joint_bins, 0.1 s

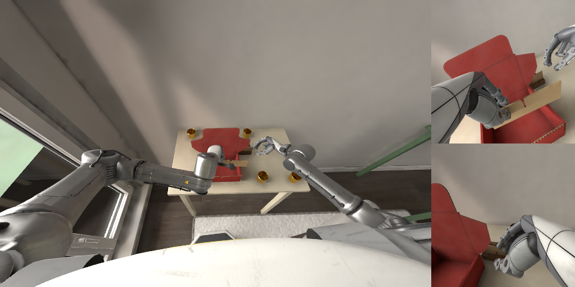R joints 0 46 -24 110 46 -32 48, 558 -283 141, 11 66 -74, 99 -12 5, 20, tips 16 32 134, 25 68 135, 7 69 135, -11 43 71. L joints 51 26 -93 114 2 -78 108, 495 -75 167, 7 -22 -97, -99 12 -9, 0, tips 17 -42 134, 25 -56 136, 7 -57 135, -11 -47 60. Torso joints 900. Base. Head -6 53. Camera 129 -10 799, 60 -6 -80, -10 -99 0

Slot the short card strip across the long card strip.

138 128 122 115 134 130 121 49 128 128 128 128 128 128 128 128 128 128 128 128 131 132 126 127 130 142 118 0 128 128 128 128 128 128 128 128 128 128 128 128 128 128 128 128 128 128
